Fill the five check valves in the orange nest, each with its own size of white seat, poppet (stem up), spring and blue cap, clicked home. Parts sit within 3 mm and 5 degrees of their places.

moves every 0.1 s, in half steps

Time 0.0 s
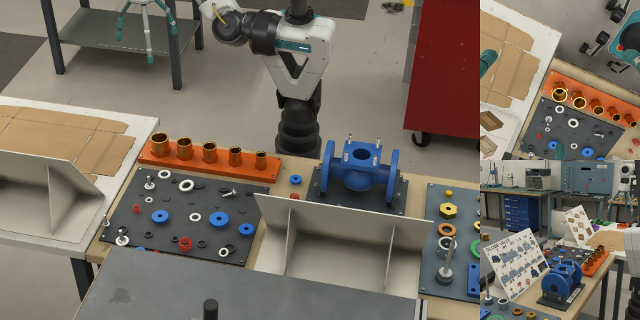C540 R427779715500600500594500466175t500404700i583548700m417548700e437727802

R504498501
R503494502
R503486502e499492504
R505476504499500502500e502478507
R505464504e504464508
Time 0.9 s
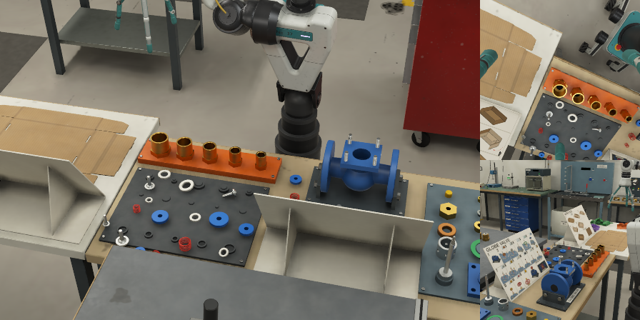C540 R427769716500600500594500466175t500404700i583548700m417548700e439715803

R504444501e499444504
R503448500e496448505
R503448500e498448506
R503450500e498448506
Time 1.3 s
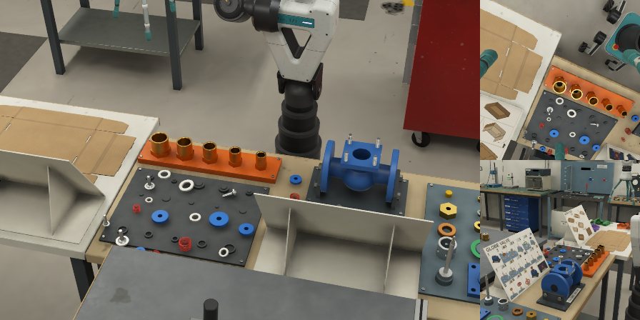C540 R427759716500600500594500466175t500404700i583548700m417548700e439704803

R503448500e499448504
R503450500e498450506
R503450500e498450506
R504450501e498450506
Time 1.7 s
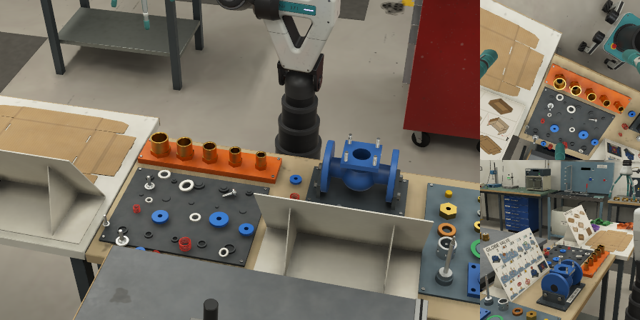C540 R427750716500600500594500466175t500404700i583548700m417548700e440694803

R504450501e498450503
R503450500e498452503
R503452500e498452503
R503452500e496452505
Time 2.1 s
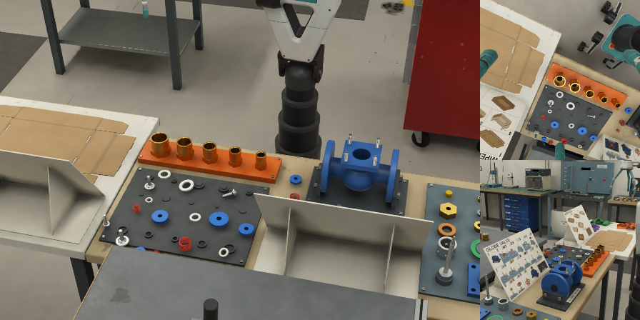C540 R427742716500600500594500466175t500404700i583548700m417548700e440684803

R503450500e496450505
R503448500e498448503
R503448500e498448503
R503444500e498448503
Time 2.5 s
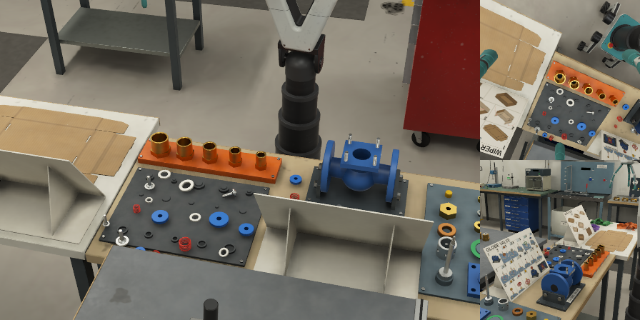C540 R427733715500600500594500466175t500404700i583548700m417548700e441674803

R503444500e498448503
R503446500e499448502
R503448500e499450502
R503450500e498452503
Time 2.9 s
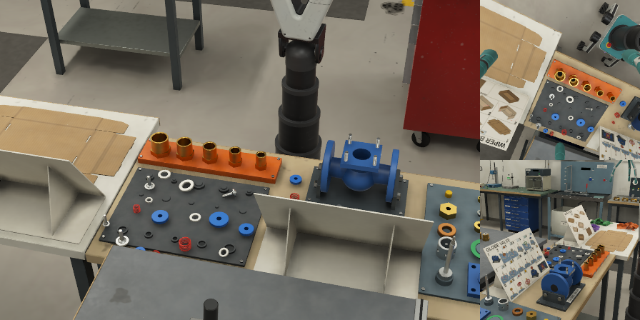C540 R427724715500600500594500466175t500404700i583548700m417548700e441663803

R503448500e496452502
R503452500e496452502
R503460500e495454504
R504470501e496466502
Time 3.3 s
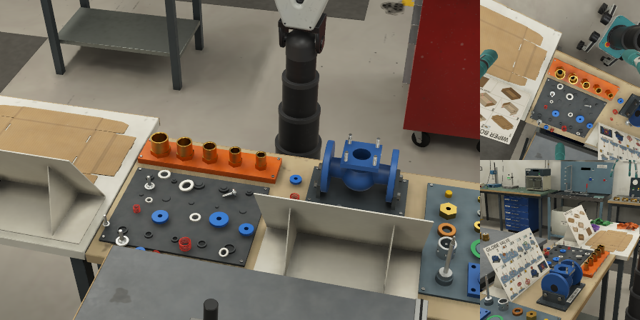C540 R427716715500600500594500466175t500404700i583548700m417548700e441654803

R503482502e498480503
hold
R503494500500500500500
R503496500
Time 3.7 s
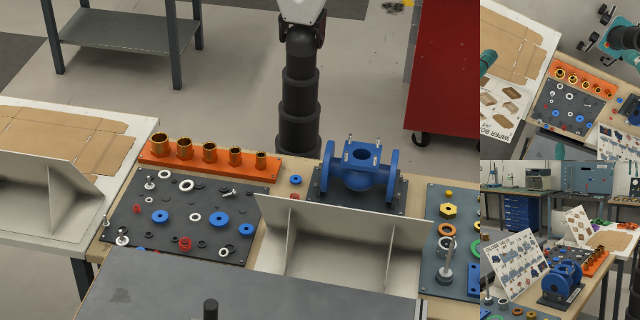C540 R427714715500600500594500466175t500404700i583548700m417548700e442651803

hold
hold
B501501501
B508505511
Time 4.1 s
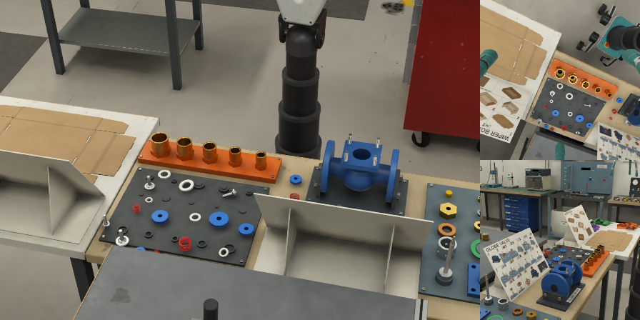C540 R427714715500600500594500466175t500404700i583548700m417548700e442651803

B520511526
B528517537
B527517536
B517510522
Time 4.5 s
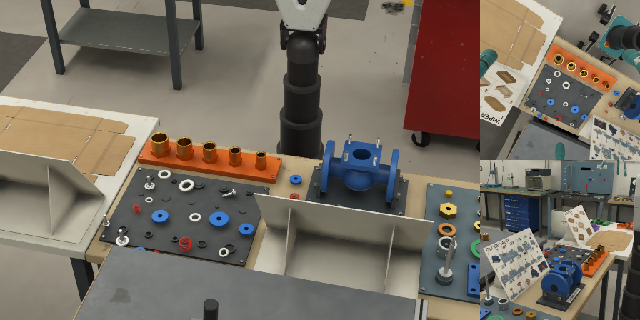C540 R432714693500600500597500475175t500404700i583548700m417548700e440650782

hold
hold
hold
hold
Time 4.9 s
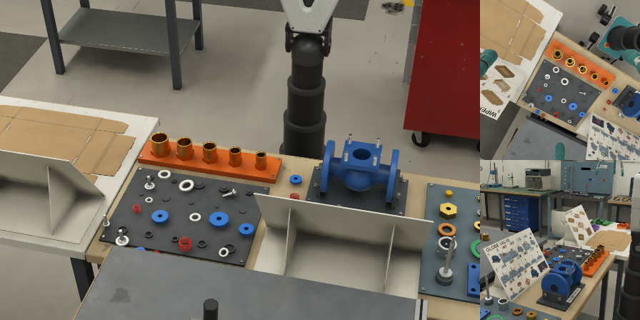C540 R434714691500600500597500476175t500404700i583548700m417548700e439651780

hold
hold
hold
hold
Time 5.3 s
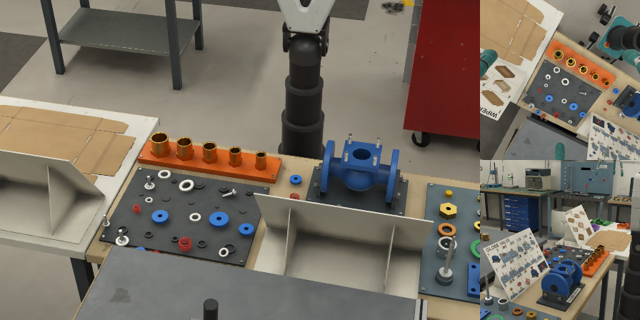C540 R433714691500600500597500476175t500404700i583548700m417548700e439651779

hold
hold
hold
hold
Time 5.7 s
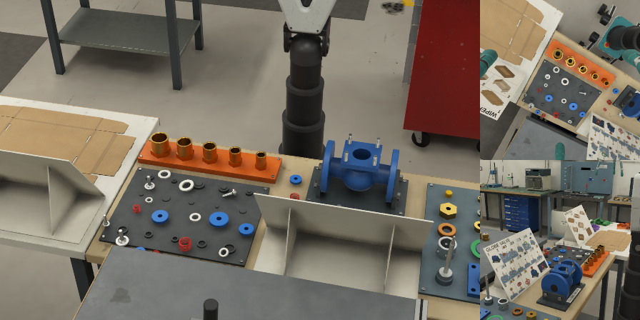C540 R434714691500600500597500476175t500404700i583548700m417548700e439651779

R503498500
R504502498498500499500
R503508492495502496500
R503516487492504494500e487514507
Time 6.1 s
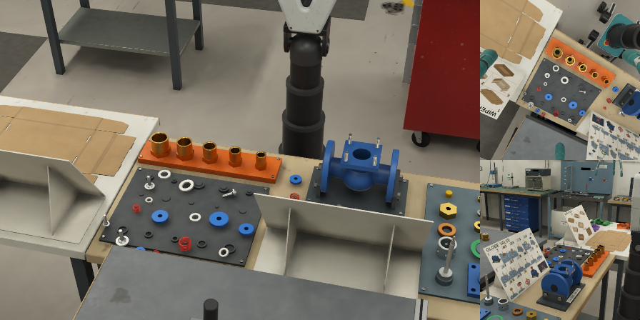C540 R434715690501600499597498476175t500404700i583548700m417548700e439651780

R503522480489504491500e485518509
R504528475486506489500e483522509
R504536468483508487500e477528510
R506540462479510484500e473532512
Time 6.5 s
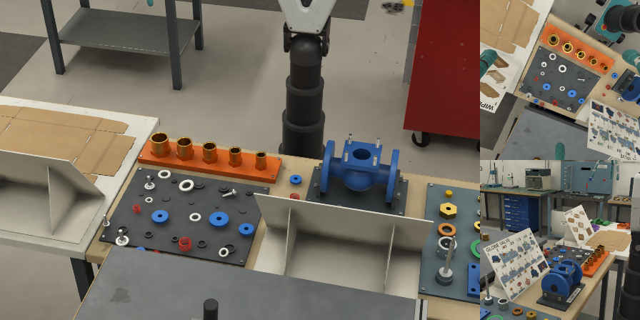C540 R434721684508599490595489472175t500404700i583548700m417548700e436654781

R507546455477512480500e470536512
R509548449474516478500e467542513
R511552443471518475500e465548513
R513552437468522473500e463552515
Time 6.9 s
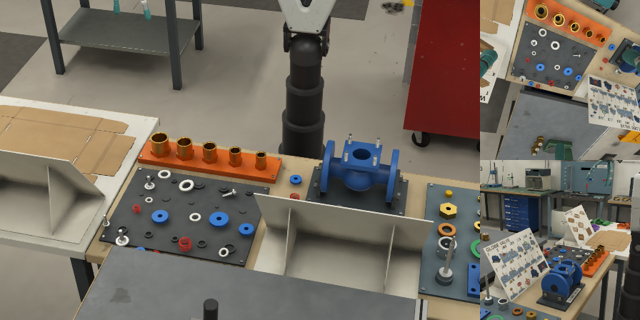C540 R436730674520594473590471466175t500404700i583548700m417548700e431660782

R514554433468524470500e462556514
R515552428467528467500e461560511
R514552425468530466500e460564510
R514552425468534463500e460568507
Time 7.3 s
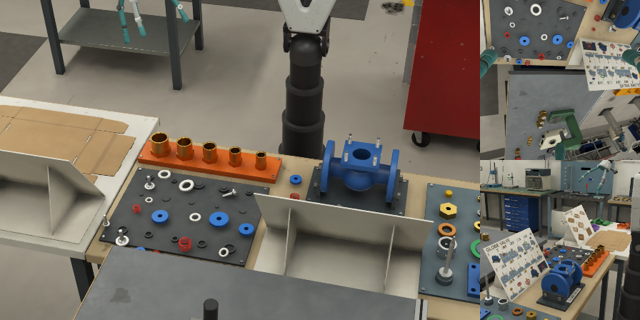C540 R440739659532582452575447460175t500404700i583548700m417548700e425669783

R513552424469540461500e460570507
R512552426470544460500e459574504
R509554429474546458500e460576500
R505558431477550457500
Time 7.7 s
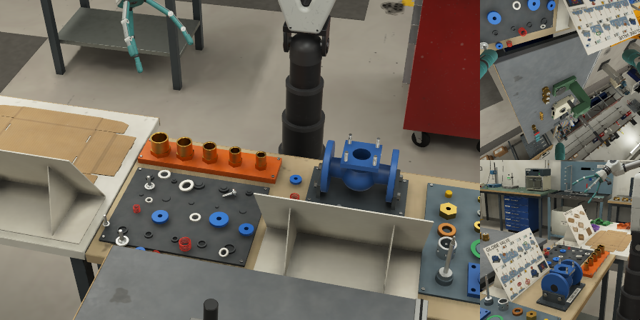C540 R441747645535563431546424454175t500404700i583548700m417548700e418681783

R500564437480554457500
R500570444484556458500
R500578454490558457500
R502584461494558458500
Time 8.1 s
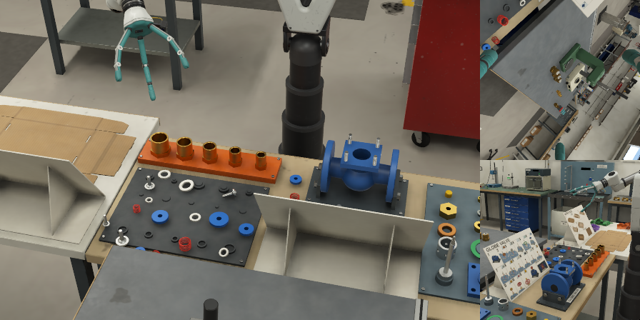C540 R440760634524548416507413452175t500404700i583548700m417548700e411694780

R507590465500558460500e466594469
R518594463505554464500e465604450
R534594458512546469500e464610432
R557586448517530475500e467606412
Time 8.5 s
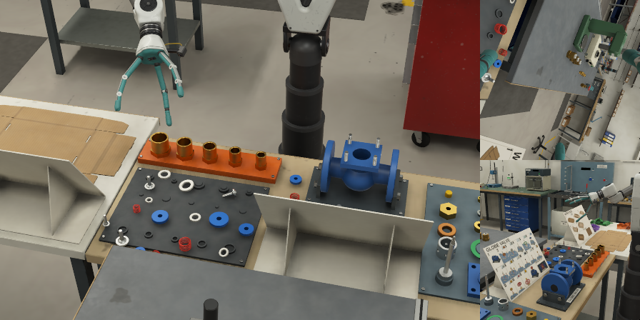C540 R444778626508549413470418451175t500404700i583548700m417548700e403717767

R579572440522514484500e472596395
R592558437525498494500e479580383
R592542442528488504500e487558382
R584528453530482510500e493536391
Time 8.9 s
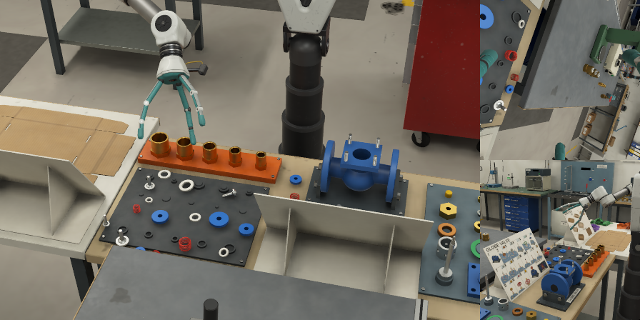C540 R458788617511560421471426439175t500404700i583548700m417548700e401728751

R570520471533480516500e497516402
R555514487534478518500
R543506503535476520500
R533502516537474521500
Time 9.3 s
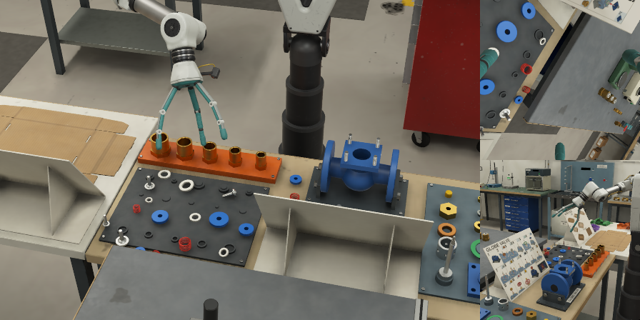C540 R467791615513576437488438422175t500404700i583548700m417548700e401730733

R532496527537470521500
R532492537537468518500
R533486546535464517500
R534482551535462514500
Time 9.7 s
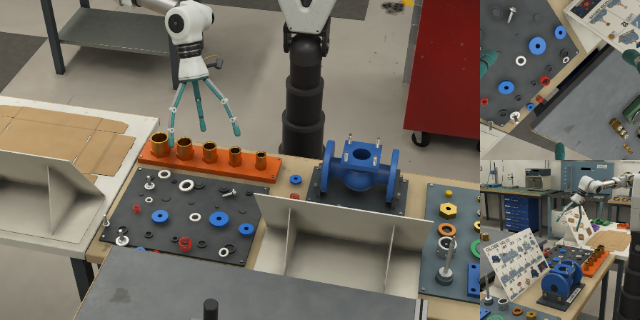C540 R472791623515589457512456411175t500404700i583548700m417548700e402726724

R535480560535460514500
R536480565536460512500
R533480568535458514500
R531478572533458513500e507468468
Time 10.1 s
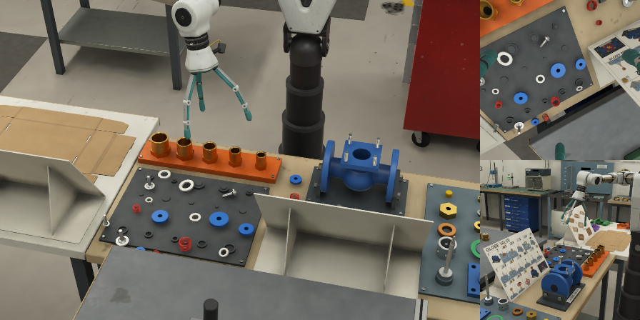C540 R478789636514597481537476410175t500404700i583548700m417548700e404721716

R525478572531460512500e508468470
R521478571530462510500
R516478568528464509500
R514480561527468508500e509476479
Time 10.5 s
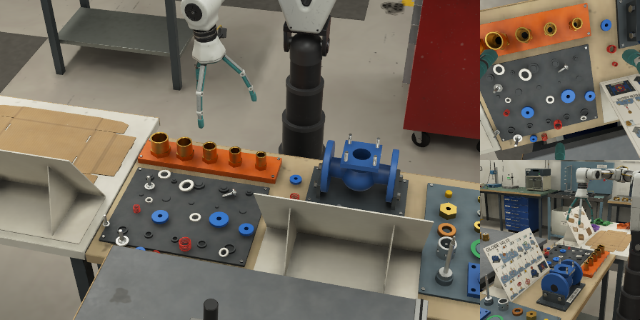C540 R480785650510599501558494419175t500404700i583548700m417548700e405716711

R510480553524472508500e507476480
R507480546521476506500e507478488
R505482539516480505500e503486492
R504488531512484504500e502490497
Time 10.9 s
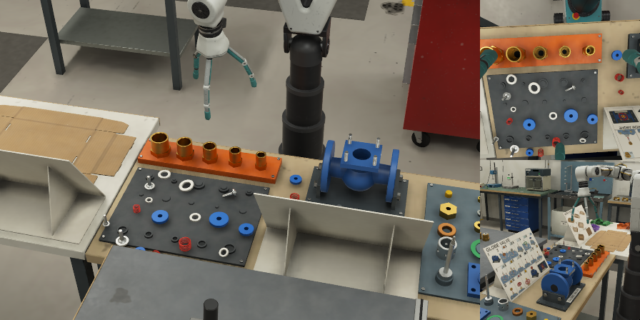C540 R481782658506599513569506428175t500404700i583548700m417548700e407712707

R503488520508490503500
R503496512
hold
hold
hold
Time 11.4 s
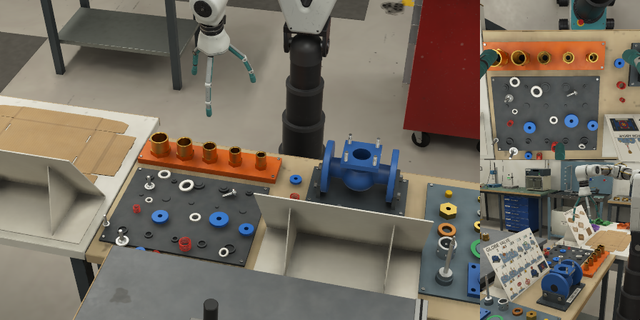C540 R480782660504599516572508431175t500404700i583548700m417548700e407711706

hold
R504498501
R506496502
R508496503
R506496502500498500500
hold
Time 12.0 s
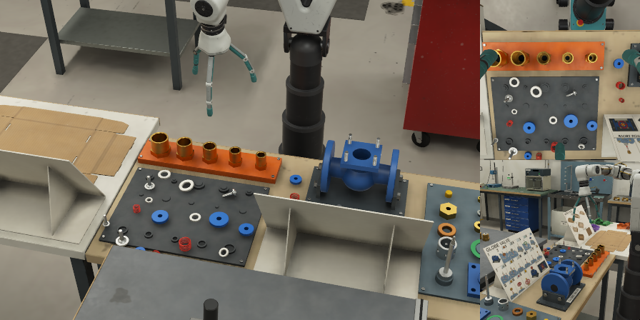C540 R481781660504599516572508431175t500404700i583548700m417548700e407710706

hold
R503498502
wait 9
Rt500504500i496498500m504498500
Rt500509501i491495502m509495502
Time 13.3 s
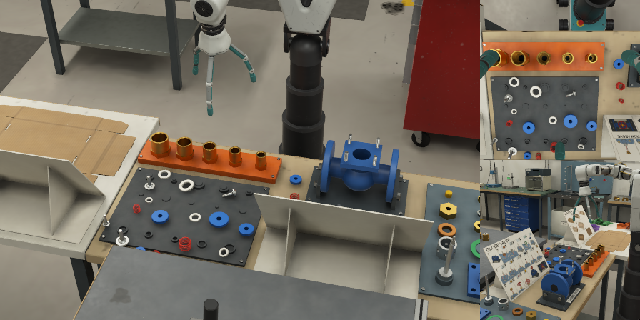C540 R481781660504599516572508431173t500407700i580546700m420546700e407710706

Rt500526506i478487506m522487506
Rt500526505i478487505m522487505
Rt500526504i478487504m522487504
Rt500526502i478487502m522487502
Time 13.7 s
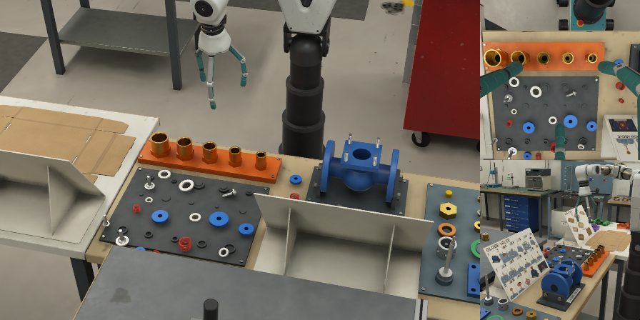C540 R481781660504599516572508431107t500441706i553530706m447530706e407710706

Rt500526500i478487500m522487500
Rt500520498i481489499m519489499
Rt500513497i487493498m513493498
Rt500511497i490495497m510494497
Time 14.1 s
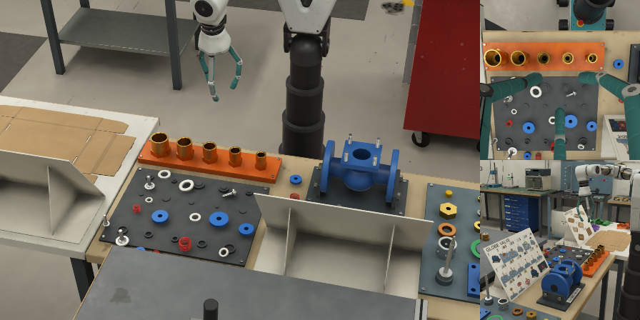C540 R481781660504599516572508431053t500468704i529517705m471517705e407710706

Rt500510496i493496497m508496497
Rt500508496i493496496m507496496
Ri494496497m505497497
R502500501t500486495i511506491m488507491
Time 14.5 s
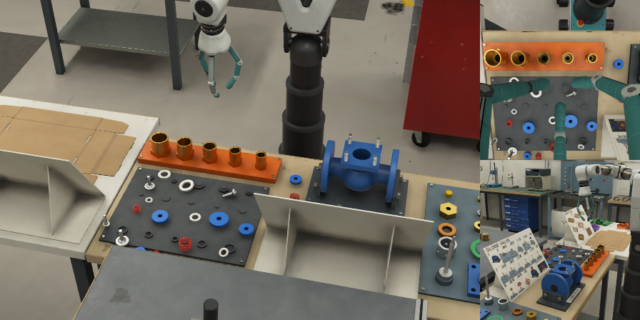C540 R481781660504599516572508431040t500473698i523513698m477513698e407710706

R492512497500498500500t500488478i509505477m491505477
R479528491497496500500t500497469i504502469m497502469
R462550484496492499500t500506477i496498478m505497478
R449568478494490501500t500510491i493496491m507496491
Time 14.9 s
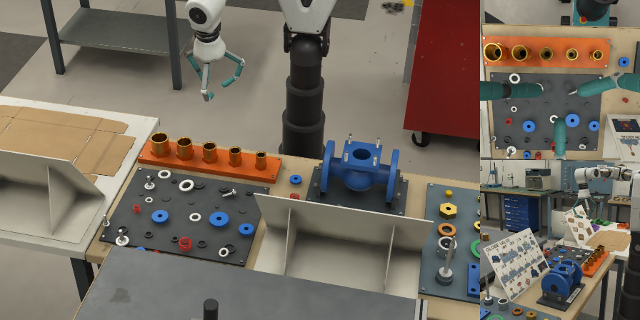C540 R476787658504599515574507433043t500472668i524514668m476514668e406713708

R435582473494488501500t500501499i498499499m501499499
R428592470492488501500t500511495i488493494m512493494
R424596467492488501500t500503500i497498500m503498500
R423598469492488501500t500507497i492496497m508496497e490532535
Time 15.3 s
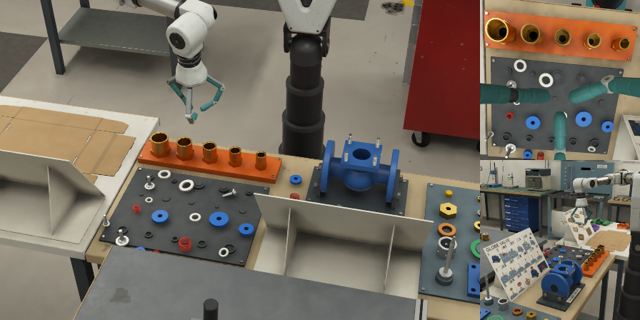C540 R463804652503599512579505439025t500480666i516509666m484509666e404721714

R423598466493486502500t500498503i503502503m497502503
R423598466493486502500t500498502
R424600467492488501500i504502502m496502502
R423598469492488501500t500499500
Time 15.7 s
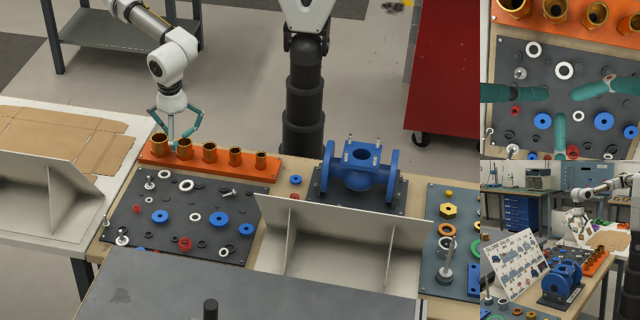C540 R449822645503600508584502445029t500479668i518511667m482510668e404726716

R423598469492488501500
R423598466493488502500
R424598464492488504500e506526489
R424596467492488504500
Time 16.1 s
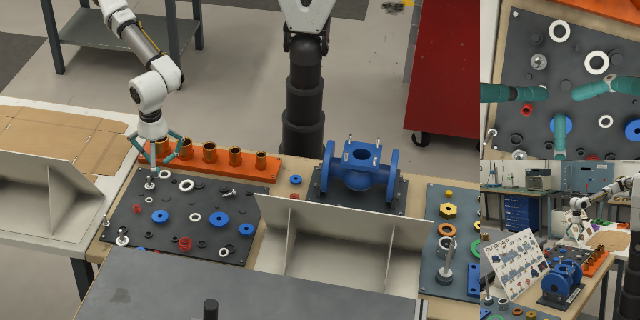C540 R435840639501600505587501452029t500479668i518511667m482511667e405732715

R429588471492488504500
R439576474493488502500
R453560482493490502500
R468542486494492501500
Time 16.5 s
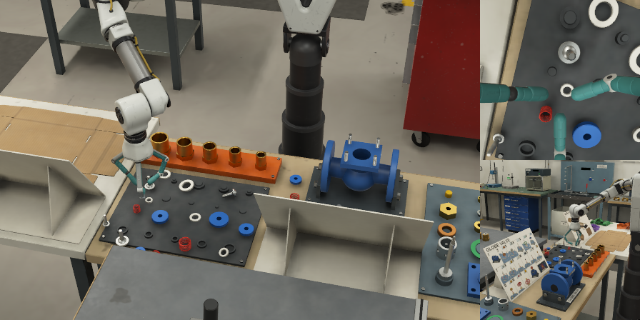C540 R424854634500600502591500458029t500479668i518511667m482511667e407737712

R482522494
hold
hold
R502496501499500502500
